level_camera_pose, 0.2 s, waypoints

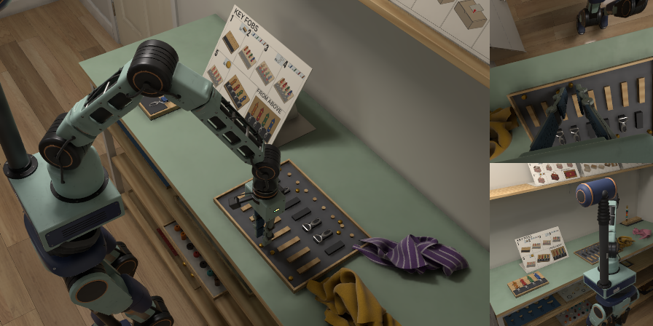R 46 1306 986, -1 100 1, -58 -1 82, 21. Base. Camera 2211, 0 72 69, 100 0 0
R512827496499600501442499582021 B500500500

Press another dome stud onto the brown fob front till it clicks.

R512827497500600500442499582021
